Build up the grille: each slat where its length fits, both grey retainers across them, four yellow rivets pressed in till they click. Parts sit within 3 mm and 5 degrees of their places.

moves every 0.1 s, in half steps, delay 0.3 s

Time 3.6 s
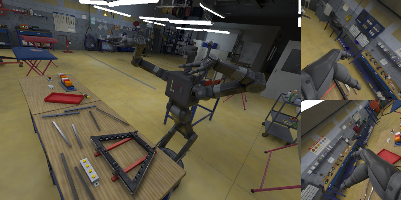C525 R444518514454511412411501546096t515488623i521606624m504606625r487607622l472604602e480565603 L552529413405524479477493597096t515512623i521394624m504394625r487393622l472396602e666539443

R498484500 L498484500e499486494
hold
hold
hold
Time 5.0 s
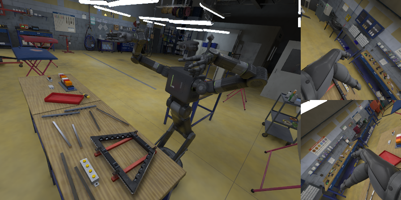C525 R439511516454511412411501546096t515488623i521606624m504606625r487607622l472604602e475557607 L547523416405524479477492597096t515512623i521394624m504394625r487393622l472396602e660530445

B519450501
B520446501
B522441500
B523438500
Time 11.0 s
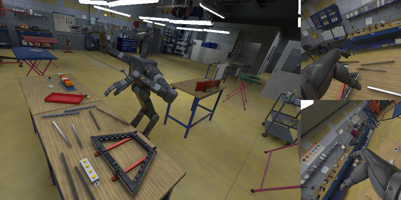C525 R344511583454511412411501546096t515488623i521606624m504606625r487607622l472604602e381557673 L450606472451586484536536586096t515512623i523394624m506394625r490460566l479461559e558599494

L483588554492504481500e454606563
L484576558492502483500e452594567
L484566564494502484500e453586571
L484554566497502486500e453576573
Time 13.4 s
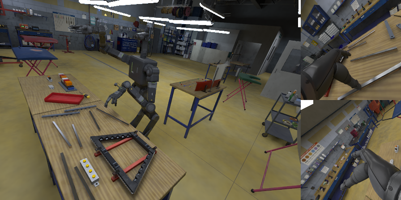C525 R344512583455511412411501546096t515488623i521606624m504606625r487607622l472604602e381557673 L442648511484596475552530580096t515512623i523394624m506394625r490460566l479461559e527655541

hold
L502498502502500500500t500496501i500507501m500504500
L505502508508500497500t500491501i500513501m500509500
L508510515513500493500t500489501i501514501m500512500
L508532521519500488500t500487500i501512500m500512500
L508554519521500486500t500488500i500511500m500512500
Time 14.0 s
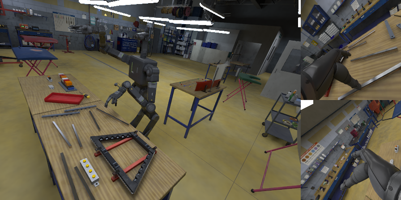C525 R344512583454511412411501546096t515488623i521606624m504606625r487607622l472604602e381557673 L443648511484596475552529581096t515511623i523396625m506395625r490460566l479461559e527655541

L507568513515500490500t500487500i500511500m500512500
L505564508510500495500t500486500i500511500m500512500
L504550504t500488500i500512500m500512500
L502534500t500490500i500505500m500512500
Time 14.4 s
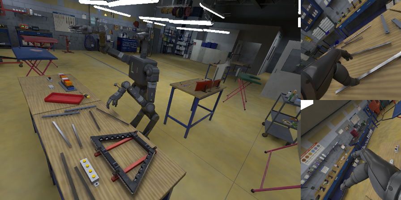C525 R344512583454511412411501546096t515488623i521606624m504606625r487607622l472604602e381557673 L444656515492599488553515583066t515494624i524416626m506412625r490460566l479461559e527656545

L502516500t500492500i500506500m500505500
Lt500498500m500505500
Lt500497500m500503500
Lt500497499i500503499m500503499
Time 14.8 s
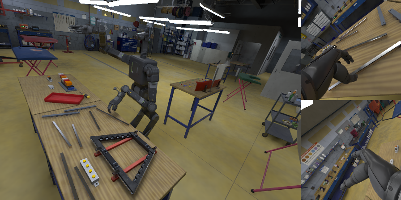C525 R344512583455511412411501546096t515488623i521606624m504606625r487607622l472604602e381557673 L445664516494599490553512584040t515481624i524427626m506425625r490460566l479461559e531656547

Lt499500500i500501500m500501500
L500508498t500497500i500502500m500502500
L498522496498498500500t501490498i499505499m500505499r500500497l500500498
L500536496t500499500i500499500m501500500r499500500l501500500
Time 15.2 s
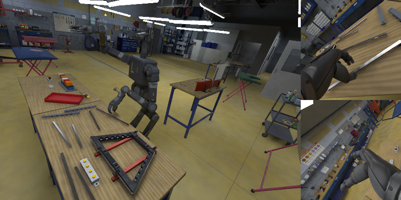C525 R344512583454511412411501546096t515488623i521606624m504606625r487607622l472604602e381557673 L445665516494599490553512584031t515477624i524431625m506430625r490460566l479461559e531656547

L500544498m500498500r500500501l500500501
L502540500m500497501l500500501
L502530500
L502516500e508498497
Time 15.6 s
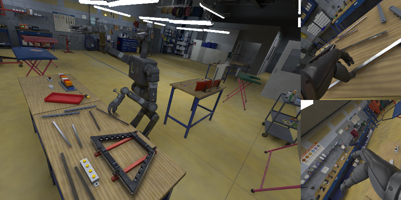C525 R344512583455511412411501546096t515488623i521606624m504606625r487607622l472604602e381557673 L444669516494599489553512584021t516470623i523434625m506433624r490460565l479461558e533656548

hold
L500500498
hold
hold
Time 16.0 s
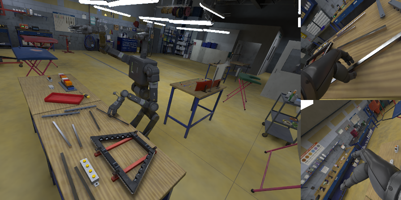C525 R344512583455511412411501546096t515488623i521606624m504606625r487607622l472604602e381557673 L444676516494599489553512584029t515475624i524431625m506430625r490460566l479461560e535656550

Lt500496501i498502501m499503501
Lt500497501i499502500
Lt500496500i499502500m499503500
Lt500494500i500502500m499504499
Lt500494500i500502500m499504499
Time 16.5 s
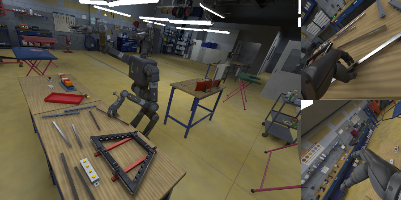C525 R344512583454511412411501546096t515488623i521606624m504606625r487607622l472604602e381557673 L444676516494599489553512584029t515475624i523431626m506431626r490460566l479461560e535656549

Lt501494499m499504499
Lt501493499i499502500m499504499
Lt501493499i499502500m500504499
Li500502500
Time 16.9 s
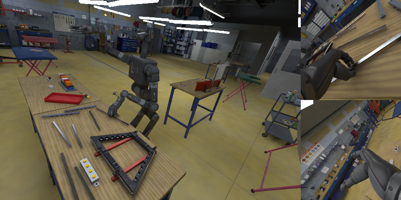C525 R344512583454511412411501546096t515488623i521606624m504606625r487607622l472604602e381557673 L444676516494599489553512584019t515468625i522434626m505436626r490460566l479461560e535656549

Lt500493499i500503500
L502500500t500491498
Lt499490497
Lt499490497i500503500
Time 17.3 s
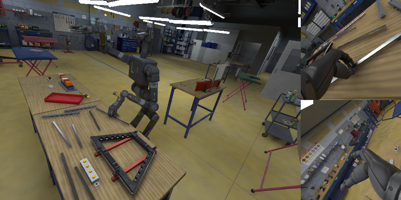C525 R344512583455511412411501546096t515488623i521606624m504606625r487607622l472604602e381557673 L444676516494599489553512584012t516464625i522436626m504438625r490460566l479461560e535656549

Lt499490497
L502498498
L502484498
L502464498
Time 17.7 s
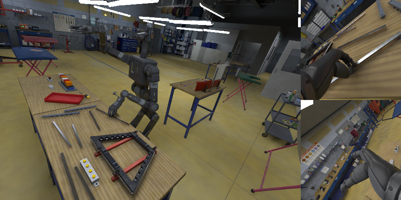C525 R344512584455511412411501546096t515488623i521606624m504606625r487607622l472604602e381557673 L444676516493599489553513584011t515462625i522435627m504437626r490460566l479461560e535656549

L499434490
L498414478498502502500
L493414448492504505500
L490428421489506507500
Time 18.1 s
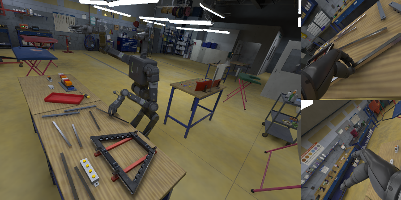C525 R344512583454511412411501546096t515488623i521606624m504606625r487607622l472604602e381557673 L444671516494599489553512584010t515461625i522435627m504436626r490460566l479461560e534656549

L488448395487506507500e493478428
L489464385487506509500
L492478378487508509500
L498488378489508511500
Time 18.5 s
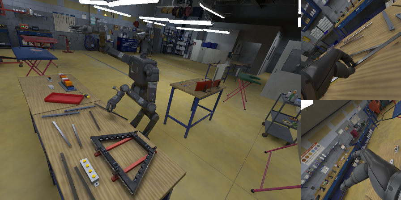C525 R344512584455511412411501546096t515488623i521606624m504606625r487607622l472604602e381557673 L442656504490598484555519582010t515461625i522435627m504436626r490460566l479461560e528654541

L504496377489508509500
L510498376491508509500
L518498378493510507500
L526500379494510505500
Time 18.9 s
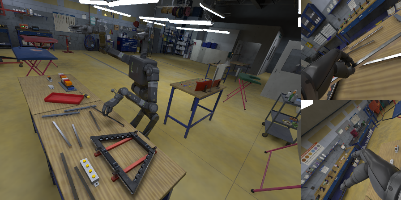C525 R344512583455511412411501546096t515488623i521606624m504606625r487607622l472604602e381557673 L440652480483596478557528577010t515461624i522435627m504436626r490460566l479461560e530649528

L536500382498508502500
L543500383500508500500
L553498386504508498500
L562498391506508495500
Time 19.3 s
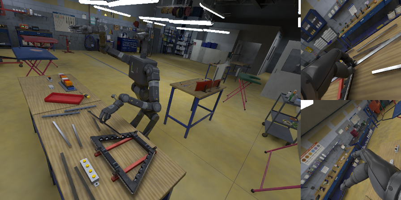C525 R344512583455511412411501546096t515488623i521606624m504606625r487607622l472604602e381557673 L444653453478594475562533571010t515461624i522435627m504436626r490460566l479461560e537640515

L568496397507508493500
L572496400507508493500
L577496404509508491500
L577500408511508489500
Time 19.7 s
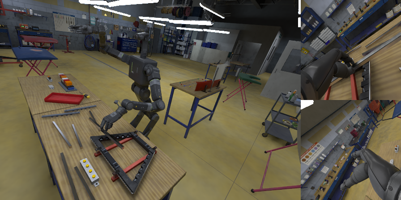C525 R344512583455511412411501546096t515488623i521606624m504606625r487607622l472604602e381557673 L454653433480596479566529569010t515461624i522435627m504436626r490460566l479461560e541632507

L576504414511508489500
L571512425509508489500
L557524442507506491500
L540532462505504491500
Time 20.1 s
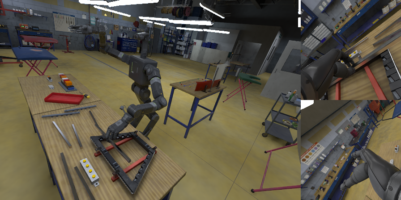C525 R344511583454511412411501546096t515488623i521606624m504606625r487607622l472604602e381557673 L471653412486598488572518567010t515461624i522435627m504436626r490460566l479461560e540618496

L521532484
L508524497
L502512502
hold
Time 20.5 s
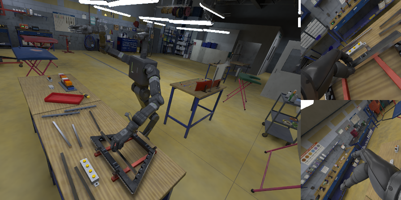C525 R344512583454512412411501546096t515488623i521606624m504606625r487607622l472604602e381557673 L479660403491599493575512565010t515461624i522435627m504436626r490460566l479461560e533613492

hold
hold
hold
hold
L501496506
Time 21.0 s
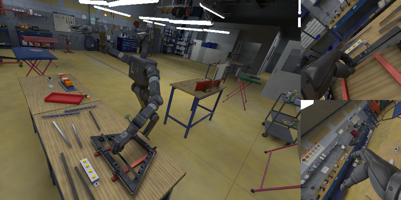C525 R344511583454511412411501546096t515488623i521606624m504606625r487607622l472604602e381557673 L480662403491599493575512565010t515461624i522435627m504436626r490460566l479461560e532614492

L499494506
hold
L500494504
hold
hold
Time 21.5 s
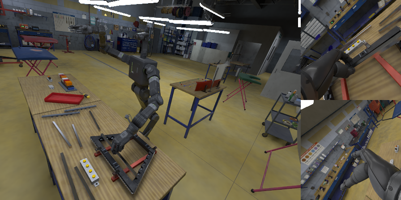C525 R344512583455511412411501546096t515488623i521606624m504606625r487607622l472604602e381557673 L479661403491599493575512565010t515461624i522435627m504436626r490460566l479461560e533614492

L500502500500498502500
L500510496500496504500
L500516496
L500516500
L500516502
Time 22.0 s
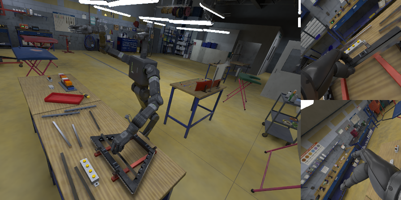C525 R344512583454511412411501546096t515488623i521606624m504606625r487607622l472604602e381557673 L479662403490599493575512566010t515461624i522435627m504436626r490460566l479461560e533614492

L500514504
L500510504
L500508504
L500506502
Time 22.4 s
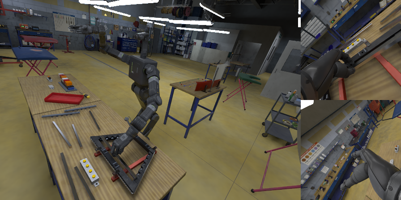C525 R344512583455511412411501546096t515488623i521606624m504606625r487607622l472604602e381557673 L479666402489599493574513566010t515461624i522435627m504436626r490460566l479461560e530615492

hold
hold
hold
hold
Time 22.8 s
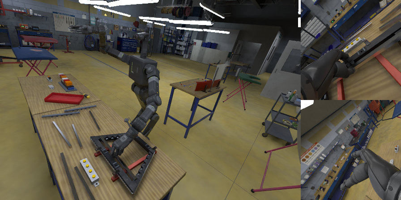C525 R344512583454511412411501546096t515488623i521606624m504606625r487607622l472604602e381557673 L479668402489599493574513566010t515461624i522435627m504436626r490460566l479461560e529616492

Lt499499499i500502499m500503499
Lt501500500i500501500m500501500
Lt500501500i500499500m500499500
Lt500501500i500498500m500498500
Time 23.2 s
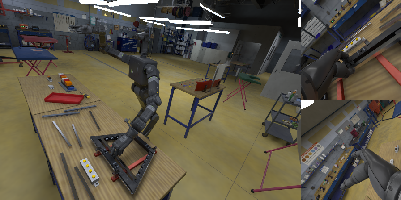C525 R344511583455511412411501546096t515488623i521606624m504606625r487607622l472604602e381557673 L479668402489599493574513566010t515461624i522435627m504436626r490460566l479461560e529616492

Lt500501500i500497500m500497500
Lt500502500i499496500m500497500
Lt500508500i500498500m501496500
Li501501499m502499499
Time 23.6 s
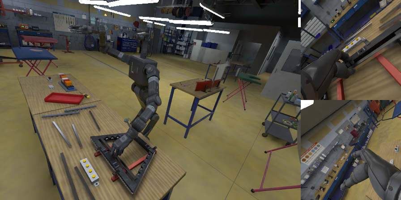C525 R344511583455511412411501546096t515488623i521606624m504606625r487607622l472604602e381557673 L479668402489599493574513566014t515463625i522433627m504434626r490460566l479461560e529616492

Lt500506500i502503499m502501499
Li501503499
L500488504m501503500
L502474504
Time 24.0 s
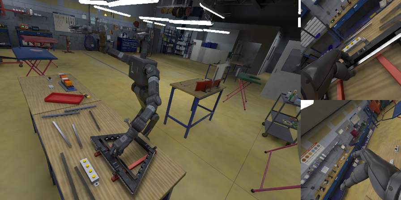C525 R344512583454511412411501546096t515488623i521606624m504606625r487607622l472604602e381557673 L479668402489599493574513566023t515470625i523432627m505431626r490460566l479461560e529616492

L502456502m500502500
L502440502
L500436502
L500444504
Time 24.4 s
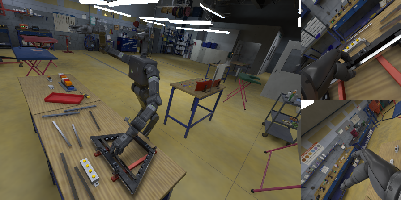C525 R344512583455512412411501546096t515488623i521606624m504606625r487607622l472604602e381557673 L479665402489599493574513566022t515471625i523434626m507434626r490460566l479461560e530615492

L500462502
hold
hold
hold
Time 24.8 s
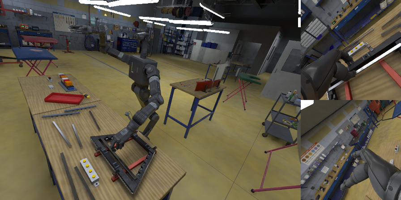C525 R344511583454511412411501546096t515488623i521606624m504606625r487607622l472604602e381557673 L479655402490599493574513566022t515471625i523434626m506435625r490460566l479461560e533613491

L500496504 B501503498
B505511494
B512523488
B518536482
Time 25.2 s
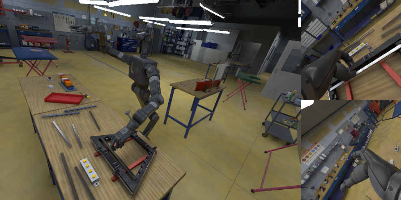C525 R344512583454511412411501546096t515488623i521606624m504606625r487607622l472604602e381557673 L479654402490599493574513566022t515471625i523434626m506435625r490460566l479461560e533612491

B522545477
B525550473
B527553472
B526551473
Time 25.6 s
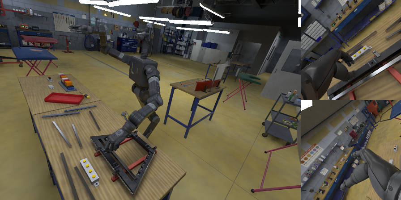C525 R345511579451511414413501550096t515488623i521606624m504606625r487607622l472604602e384557666 L472652392489599493576513563022t515471625i523434626m506435625r490460566l479461560e531612480

B524548474
B520540478
B515531483
B509519490
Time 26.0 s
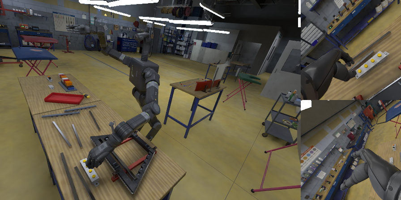C525 R345511563444512418418501557096t515488623i521606624m504606625r487607622l472604602e392557650 L457654367489599494581513557022t515471625i523434626m506435625r490460566l479461560e523612453

hold
hold
hold
hold
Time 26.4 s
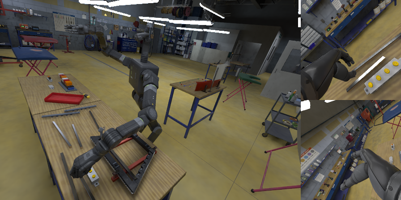C525 R345512556440512421420501560096t515488623i521606624m504606625r487607622l472604602e397557641 L448654356488599495584512553022t515471625i523434626m506435625r490460566l479461560e518612436

hold
hold
hold
hold
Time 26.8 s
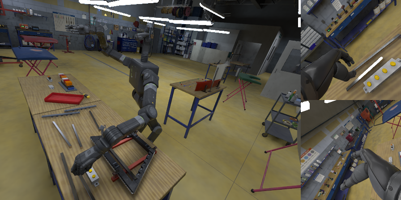C525 R345512560440511420420501560096t515488623i521606624m504606625r487607622l472604602e396557641 L449653358488599494584513553022t515471625i523434626m506435625r490460566l479461560e517612436

hold
hold
hold
L487496507496498504500t500502500i500499500m500498500
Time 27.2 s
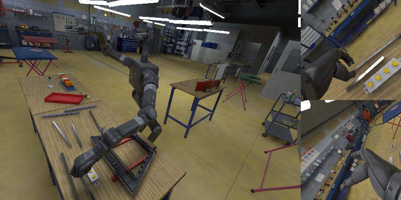C525 R345512557441512420420501560096t515488623i521606624m504606625r487607622l472604602e396557640 L449654357488599495584513553022t515471625i523434626m506435625r490460566l479461560e517612436

L469494515495496507500
L445494530493494509500
L425498538493490507500
L418516540500490498500
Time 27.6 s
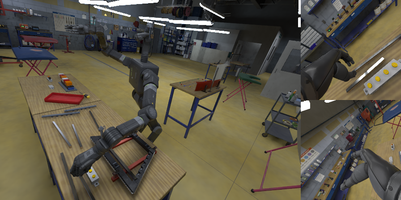C525 R345512558441512420420501560096t515488623i521606624m504606625r487607622l472604602e396557640 L446653358486599493583515554024t515472625i523433626m506433625r490460566l479461560e518613437

L421534534505490491500
L444548524505494489500
L471554513503496494500
L494542505
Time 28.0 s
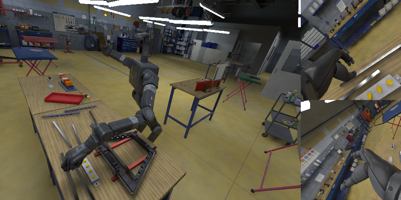C525 R345511558440511420420501560096t515488623i521606624m504606625r487607622l472604602e396557640 L431656365487599491579516559025t515473625i523433626m506433625r490460566l479461560e510617439

L502528502
L502512504500500500500
hold
L500498502
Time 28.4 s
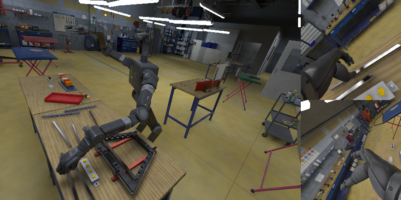C525 R345512558441511420420501560096t515488623i521606624m504606625r487607622l472604602e396557640 L427666366490599493579512561025t515473625i523433626m506433625r490460566l479461560e504619441

hold
hold
L500508504
L500524504
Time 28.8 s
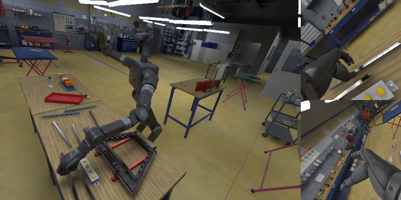C525 R345512558440511420420501560096t515488623i521606624m504606625r487607622l472604602e396557640 L427667367490599493579512561025t515473625i523433626m506433625r490460566l479461560e504619441

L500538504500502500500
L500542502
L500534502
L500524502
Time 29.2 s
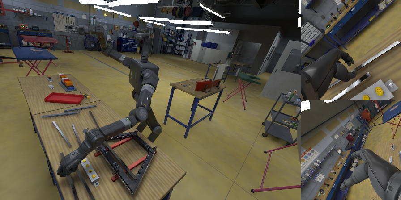C525 R345511558441511420420501560096t515488623i521606624m504606625r487607622l472604602e396557640 L427671367490599493579512560025t515473625i523433626m506433625r490460566l479461560e503620442

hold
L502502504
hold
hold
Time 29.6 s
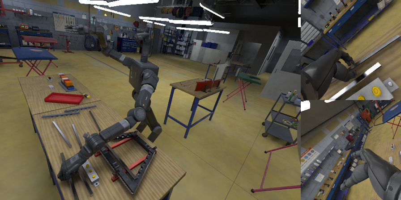C525 R345512558440511420420501560096t515488623i521606624m504606625r487607622l472604602e396557640 L427677367490599493579512560025t515473625i523433626m506433625r490460566l479461560e500620443

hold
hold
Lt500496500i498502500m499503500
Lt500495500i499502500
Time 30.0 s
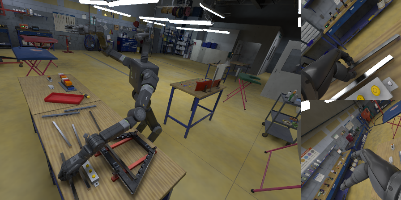C525 R345511558441511420420501560096t515488623i521606624m504606625r487607622l472604602e396557640 L427677367490599493579512560025t515473625i523433626m506433625r490460566l479461560e500620443

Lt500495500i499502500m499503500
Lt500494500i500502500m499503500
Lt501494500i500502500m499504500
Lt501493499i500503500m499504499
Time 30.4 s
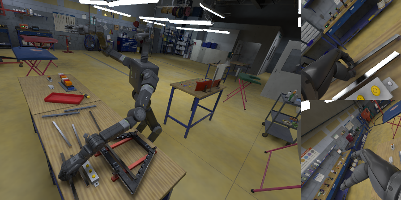C525 R345512558440511420420501560096t515488623i521606624m504606625r487607622l472604602e396557640 L427677367490599493579512560019t515469625i522435626m505435626r490460566l479461560e500620443

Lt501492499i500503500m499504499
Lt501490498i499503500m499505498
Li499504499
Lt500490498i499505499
